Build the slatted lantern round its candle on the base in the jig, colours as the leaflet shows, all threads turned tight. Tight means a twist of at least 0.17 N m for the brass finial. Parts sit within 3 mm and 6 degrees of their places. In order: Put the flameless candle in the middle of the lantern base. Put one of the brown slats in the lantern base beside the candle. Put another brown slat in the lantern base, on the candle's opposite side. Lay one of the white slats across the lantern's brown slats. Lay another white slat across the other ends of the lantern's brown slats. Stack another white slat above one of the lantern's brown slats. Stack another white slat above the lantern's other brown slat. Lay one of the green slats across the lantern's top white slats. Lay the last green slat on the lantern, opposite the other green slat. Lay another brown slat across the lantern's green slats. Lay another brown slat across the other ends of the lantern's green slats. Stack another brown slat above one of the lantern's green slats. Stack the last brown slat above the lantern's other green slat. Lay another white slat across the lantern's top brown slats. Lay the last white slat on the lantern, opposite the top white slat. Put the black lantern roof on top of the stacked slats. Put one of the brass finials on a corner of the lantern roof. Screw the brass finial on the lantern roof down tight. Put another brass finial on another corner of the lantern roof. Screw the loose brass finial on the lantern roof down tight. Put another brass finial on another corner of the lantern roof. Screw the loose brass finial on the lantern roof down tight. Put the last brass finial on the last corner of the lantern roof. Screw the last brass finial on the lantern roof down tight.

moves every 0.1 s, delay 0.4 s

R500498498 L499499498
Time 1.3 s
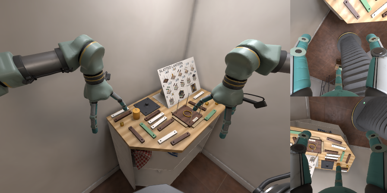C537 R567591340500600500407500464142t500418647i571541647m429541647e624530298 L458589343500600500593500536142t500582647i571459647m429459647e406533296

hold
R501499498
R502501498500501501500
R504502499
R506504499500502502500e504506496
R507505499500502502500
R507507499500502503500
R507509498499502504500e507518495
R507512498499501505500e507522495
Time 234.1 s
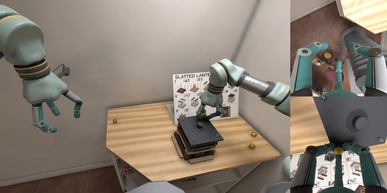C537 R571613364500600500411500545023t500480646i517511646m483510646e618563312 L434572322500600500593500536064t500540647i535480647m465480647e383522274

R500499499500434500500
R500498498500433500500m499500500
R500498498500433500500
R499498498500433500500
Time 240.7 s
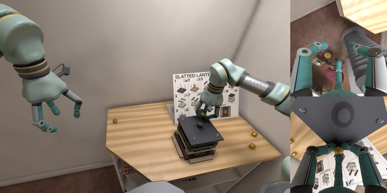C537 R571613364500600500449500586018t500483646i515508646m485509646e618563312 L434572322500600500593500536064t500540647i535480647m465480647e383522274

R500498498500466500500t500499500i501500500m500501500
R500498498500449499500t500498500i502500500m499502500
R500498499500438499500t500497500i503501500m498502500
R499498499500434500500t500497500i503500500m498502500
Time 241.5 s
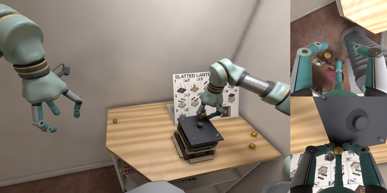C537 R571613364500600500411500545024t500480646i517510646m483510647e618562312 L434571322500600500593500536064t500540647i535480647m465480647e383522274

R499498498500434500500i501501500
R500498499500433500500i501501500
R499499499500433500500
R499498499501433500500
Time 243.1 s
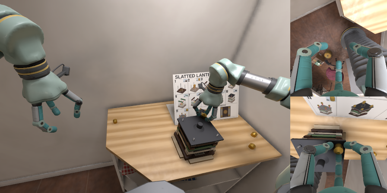C537 R571613365500600500598500480032t500476646i521512646m480512647e619556312 L434572322500600500593500536064t500540647i535480647m465480647e383522274

R500498498500434500500
R500498499500438500500
R500498499500457500500
hold
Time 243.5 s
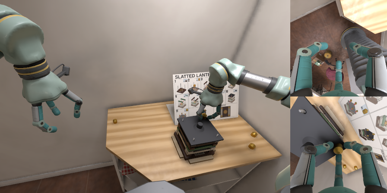C537 R571613365500600500585500552032t500476647i521512646m480512647e619555312 L434572322500600500593500536064t500540647i535480647m465480647e383522274

hold
R499499498500499500500
hold
hold
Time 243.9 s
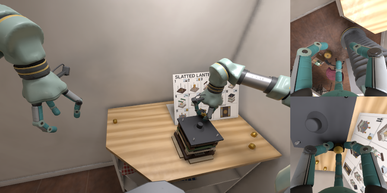C537 R571613365500600500521500598032t500476647i521512646m480512647e619554312 L434572322500600500593500536064t500540647i535480647m465480647e383522274

Rt500505500i497498500m504497500
R500498499t500506500i492495500
Rt500506500i496498500m505497500
Rt500506500i496498500m505497500
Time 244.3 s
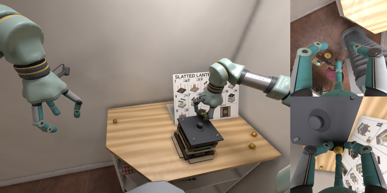C537 R571613365500600500510500599032t500476647i521512646m480512647e619554312 L434572322500600500593500536064t500540647i535480647m465480647e383522274

Rt500503499m502499499
Rt500508496i491495495m508495495
Rt500512494i485491492m514492492
Rt500512494
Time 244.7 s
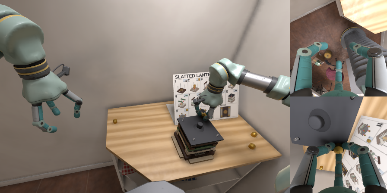C537 R571613364500600500510500599022t500481648i516510647m484509647e619554312 L434572322500600500593500536064t500540647i535480647m465480647e383522274

R499497499501504500500i487492493m512493494
R499497499501523500500
R499497499500544500500
R499498499500558500500t500512494i486492492m513492493
R499498499500562500500t500513493i484491491m514491491
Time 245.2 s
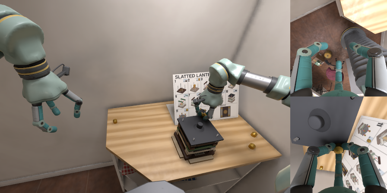C537 R571613364500600500511500599019t500482647i515509646m485509646e619554312 L434572322500600500593500536064t500540647i535480647m465480647e383522274

R499497499501562500500t500512494i486492493m513492493
R499497499500563500500t500513494i485491492m514491492
R499497499500563500500t500515493i483490490m516490491
R499497499500563500500t500511495i488492493m512493494e499500503
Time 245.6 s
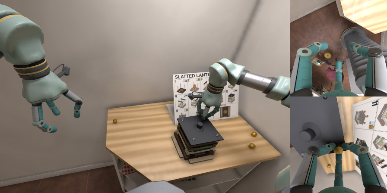C537 R571613364500600500553500585019t500482647i515508646m485509646e619555312 L434572322500600500593500536064t500540647i535480647m465480647e383522274

R500497499501563500500
R500497499501563500500t500512495i487492493m513492493
R500498499500563500500t500511495i488492493m512493494
R500498499500563500500t500513494i486491492m514491492
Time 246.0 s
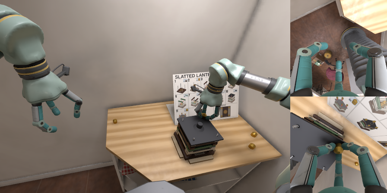C537 R571613364500600500598500521018t500483646i515509646m485509646e619556312 L434572322500600500593500536064t500540647i535480647m465480647e383522274

R500498499500563500500t500514493i484490491m515490491
R500498499500563500500t500516492i482489489m517489489
R500498499500563500500
R500497499500563499500
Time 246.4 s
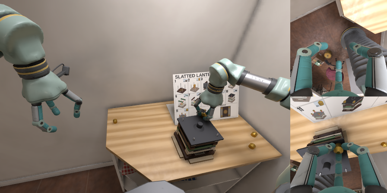C537 R571613365500600500583500444019t500482647i515508646m485509646e619557312 L434572322500600500593500536064t500540647i535480647m465480647e383522274

R500497499500563499500
R500498499500563500500
R500497498500563500500
R500497498500563500500
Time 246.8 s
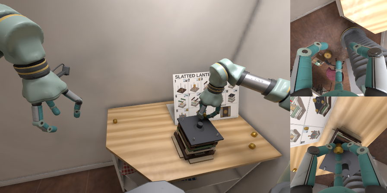C537 R571613365499600500507500400018t500483646i514509646m485509646e619558312 L434572322500600500593500536064t500540647i535480647m465480647e383522274

R500498498500563500500e498500503
R500498498500563500500t500513494i485490491m514491492
R500497498500563500500t500514493i483489490m516490491
R500497498500563500500t500515493i482488489m517489490
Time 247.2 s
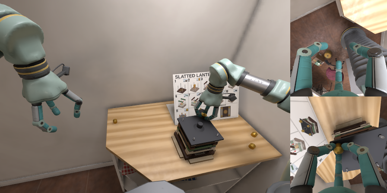C537 R571613365500600500433500426018t500483646i514509646m485509646e619560312 L434572322500600500593500536064t500540647i535480647m465480647e383522274

R500498498500563500500
R500498498500563500500t500513494i485490491m514491492
R500498498500563500500t500510495i488491493m511492494
R499498498499560500500t500512495i486490492m513491493
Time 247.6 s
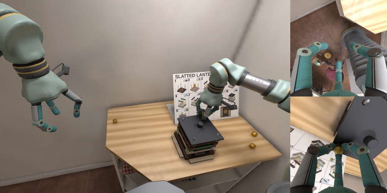C537 R571613364500600500400500498018t500483646i515509646m485509646e619560312 L434571322500600500593500536064t500540647i535480647m465480647e383522274

R499498498500541500500t500513493i484489490m515490491
R499498498500520500500t500512494i486490491m513491492
Rt500514493i484490490m515490491
Rt500510495i488492493m511492494
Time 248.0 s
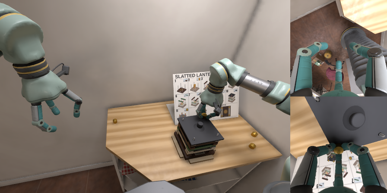C537 R571613365500600501429500571018t500483646i515509646m485509646e618562312 L434571322500600500593500536064t500540647i535480647m465480647e383522274

hold
R499497498500498500500t500508497i491493495m509494496
R499497498500494500500t500503499i497498499m503498499
R500498498500485500500t500499500i501500500m500501500
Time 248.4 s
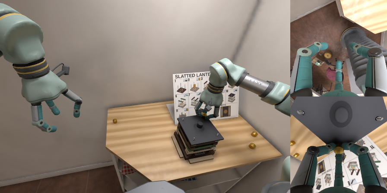C537 R571613365500600500451500587018t500483646i515509646m485509646e618563312 L434571322500600500593500536064t500540647i535480647m465480647e383522274

R500498498500467500500t500498500i502501500m499501500
R500498498500449500500t500497499i503501499m498502499
R499498498500438500500t500496499i504501499m497502499
R500498499500434500500t500497500i503501500
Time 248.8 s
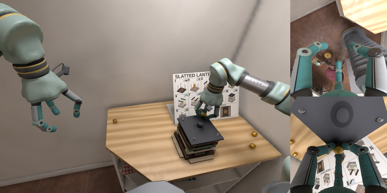C537 R571613364500600500446500584020t500482647i515509646m484509647e618563312 L434571322500600500593500536064t500540647i535480647m465480647e383522274

R500498499500434500500
R500498499500434500500
R499498499501434500500t500499500i501501500m499501501
R499499499501433500500
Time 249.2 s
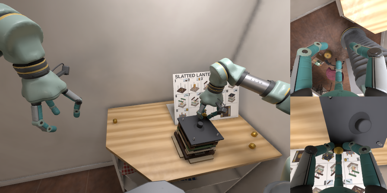C537 R571612364500600500407500536027t500478646i518511646m482511646e618561312 L434571322500600500593500536064t500540647i535480647m465480647e383522274

R499498498500433500500
R499498498500433500500
R499498498500434500500
R500498499501434500500
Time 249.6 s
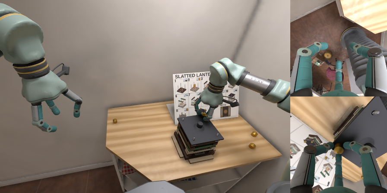C537 R571612365500600500412500453030t500477646i520512646m480512646e619560312 L434571322500600500593500536064t500540647i535480647m465480647e383522274

R500498499501434500500
R500498499500433500500
R499498498500433500500
R499499498500433500500
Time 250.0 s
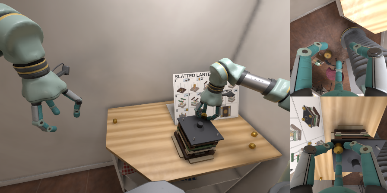C537 R571612364500600500477500403031t500476646i520512646m480512647e619559312 L434571322500600500593500536064t500540647i535480647m465480647e383522274

R499498499501434500500
R499498499501434500500e499494503
R499498499500434500500
R500498498500433500500
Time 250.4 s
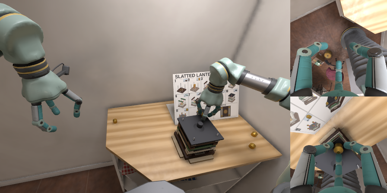C537 R571612365500600500559500419031t500476646i520512646m480512647e619557312 L434571322500600500593500536064t500540647i535480647m465480647e383522274

R500499498500433500500
R500498499500434500500
R499498499500434500500
R499498499500434500500
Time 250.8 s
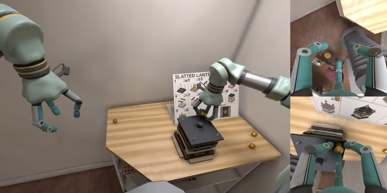C537 R571612365500600500598500480032t500476646i520512646m480512647e619556312 L434571322500600500593500536064t500540647i535480647m465480647e383522274

R499498498501433500500
R499498498500437500500
R500498498500457500500
R500498499500480500500
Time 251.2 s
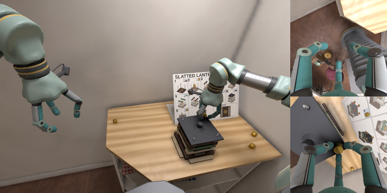C537 R571613365500600500579500561032t500476646i520512646m480512647e619555312 L434572322500600500593500536064t500540647i535480647m465480647e383522274

hold
hold
hold
Rt500505500i494496500m504497500
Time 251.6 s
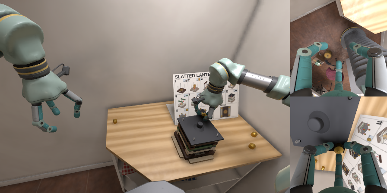C537 R571612364500600500512500599032t500476646i520512646m480512647e619554312 L434571322500600500593500536064t500540647i535480647m465480647e383522274

Ri492495500
Ri497498500m504497500
Rt500505500i501500500m505497500
Rt500499500m505497500
Rt500504498i492495497m506496497
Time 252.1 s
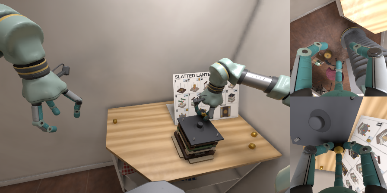C537 R571612365500600500511500599027t500479646i518511646m481511647e619554312 L434571322500600500593500536064t500540647i535480647m465480647e383522274

Rt500508496i486492494m510494494
Ri489494495m509495494
R499498498500512500500t500509496i488493494m510494494
R499498498500533500500t500510495i487492493m512493493
R499498498500552500500
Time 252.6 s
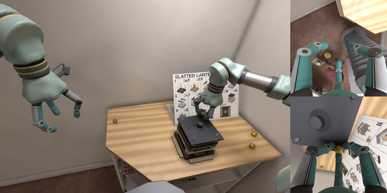C537 R571612365500600500511500599021t500481646i517509647m485509647e619554312 L434571322500600500593500536064t500540647i535480647m465480647e383522274

R499498499500560500500t500509496m512492493
R499498499500562500500
R499498499500563500500
R499498499500563500500t500510496i486492493e499500503
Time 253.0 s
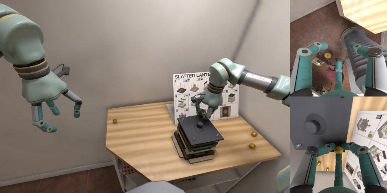C537 R571613364500600500535500594019t500482646i516509646m485509646e619554312 L434571322500600500593500536064t500540647i535480647m465480647e383522274

R499498499500563500500t500512495i484491492m514491492
R499498499500563500500t500513493i483490490m516490490
R499498499500563499500t500514493i482489489m517489489
R499498499500563499500
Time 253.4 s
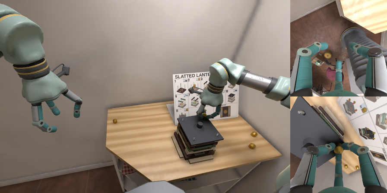C537 R571613365500600500587500549019t500482646i515509646m485509646e619556312 L434571322500600500593500536064t500540647i535480647m465480647e383522274

R499498499500563500500i483489490
R499498499501563500500
R500497499501563500500
R500497499500563500500
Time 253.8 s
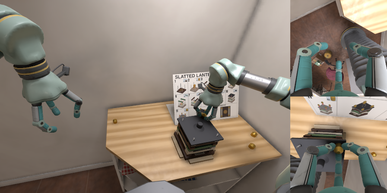C537 R571613365500600500592500462019t500483646i515509646m485508646e619556312 L434572322500600500593500536064t500540647i535480647m465480647e383522274

R500498499500563500500
R500498499500557500500
R500498499500546500500
R500497499500537500500
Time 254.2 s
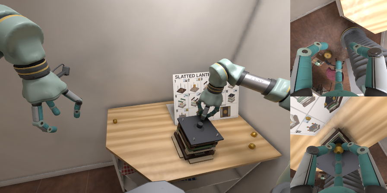C537 R571613365500600500536500407019t500482646i515509646m485508646e619558312 L434572322500600500593500536064t500540647i535480647m465480647e383522274

R500498499500533500500
R500498498500532500500
R500497498500532500500
R500497498500531499500
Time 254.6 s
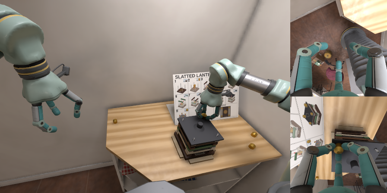C537 R571613365500600500469500405019t500483646i515509646m485508646e619559312 L434572322500600500593500536064t500540647i535480647m465480647e383522274

R500498498500531499500t500512494i485490491m514489491
R500497498500531500500t500514494i483489490m516488490e498498503
R500497498501532500500t500514493
R500497498500532500500t500512495i485490492m513490492
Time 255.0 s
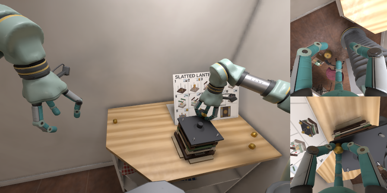C537 R571613364500600500434500425019t500482646i515509646m485508646e619560312 L434572322500600500593500536064t500540647i535480647m465480647e383522274

R500498498500531500500t500513494i483489491m515488491
R500498498500531500500t500514493i482489490m516488490
R500498498500531500500
R500498498500532500500
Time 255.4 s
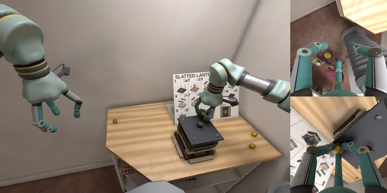C537 R571613364500600500410500457019t500482646i515508646m485508646e619560312 L434572322500600500593500536064t500540647i535480647m465480647e383522274

R500498498500532500500
R500498498500532500500
R500497498500531500500i481491489m514486490
R500497497500527500500
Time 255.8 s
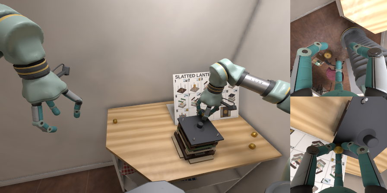C537 R571613365500600500400500496019t500482646i516508646m485509646e619560312 L434572322500600500593500536064t500540647i535480647m465480647e383522274

R500497497500520500500i479493489m513485490
R499498497500515500500
R499498497500512500500
R499497498500511499500i479494489m513484490
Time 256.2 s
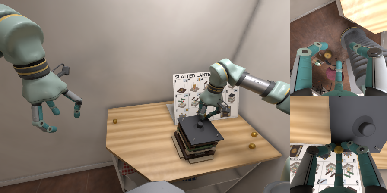C537 R571613365500600500406500535019t500482646i517506646m486509646e618561312 L434572322500600500593500536064t500540647i535480647m465480647e383522274

R499497498500510499500
R499497498500510500500
R499497498500510500500
R500497498500511500500i478495489m513485490
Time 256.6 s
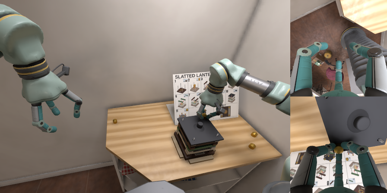C537 R571613365500600500414499551019t500482646i517506646m486509646e618562312 L434572322500600500593500536064t500540647i535480647m465480647e383522274

R499497498500511500500
R499497498500511500500
R499497498500511500500
R499497498500511500500
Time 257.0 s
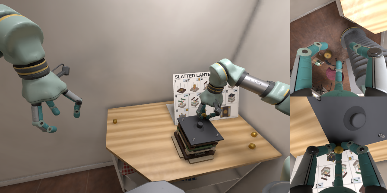C537 R571613365500600500422500563019t500482646i517506646m486508646e618562312 L434572322500600500593500536064t500540647i535480647m465480647e383522274

R499498498500498500500i477496489
hold
hold
Rm515489491
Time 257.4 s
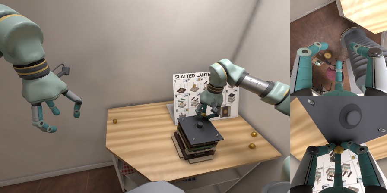C537 R571613364500600500432500573018t500483646i517506646m485507646e618563312 L434572322500600500593500536064t500540647i535480647m465480647e383522274

hold
hold
R499498499500505500500
R499498499500508500500
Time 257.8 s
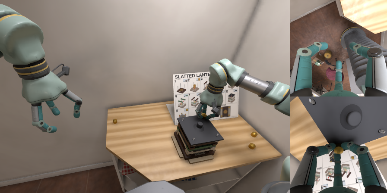C537 R571613364500600500429500570018t500483646i516507646m484506646e618563312 L434572322500600500593500536064t500540647i535480647m465480647e383522274

hold
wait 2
R499497499t500509496i486496493m510492494
R499495498t500502499i496499499m502498499
R501484498501500500500t500499500i501501500m499500500
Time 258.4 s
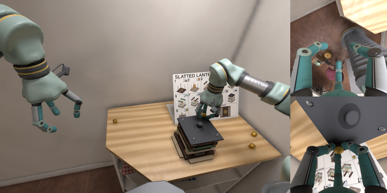C537 R571613365500600499433500574018t500483646i516507646m485506646e618563313 L434572322500600500593500536064t500540647i535480647m465480647e383522274

R504474496501497499500t500498500i501502500m498501500
R513474491501484499500t500497499i502502499m498501499
R522484485500471499500t500494500i505504500m495504500
R528494483499461499500i505504500m495505500
R530498483499459499500t500496501i503504500m496504501
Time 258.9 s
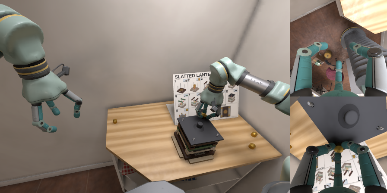C537 R571612364500600499433500574022t500481646i518507647m483507647e618562312 L434572322500600500593500536064t500540647i535480647m465480647e383522274

R530499483499458499500m498503501
R529499483500458499500
R529501485500458499500t500499500
R530503486499458499500
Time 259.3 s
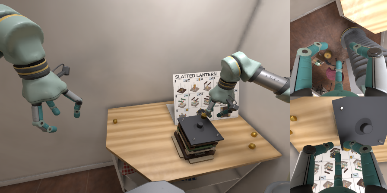C537 R580605360501600500411501545032t500476646i522511646m479511646e623558307 L434572322500600500593500536064t500540647i535480647m465480647e383522274

R531505489498458499500
R532507492499458499500
R531509495499457499500
R531510497499457499500
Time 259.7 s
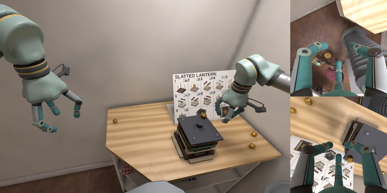C537 R589606355502600501400502499035t500475646i522513646m478513647e628555297 L434572322500600500593500536064t500540647i535480647m465480647e383522274

R530511499499458499500
R530513500499458499500
R529514501498458499500
R529514503498458499500
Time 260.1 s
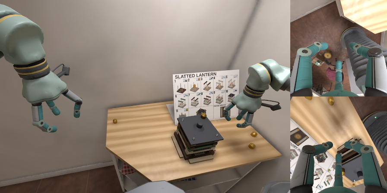C537 R603609352503600500419502442035t500474646i522513646m478513647e632552289 L434572322500600500593500536064t500540647i535480647m465480647e383522274

R528515504498458499500
R528515505499458499500
R527515505499458500500e500506504
R528515505498458500500
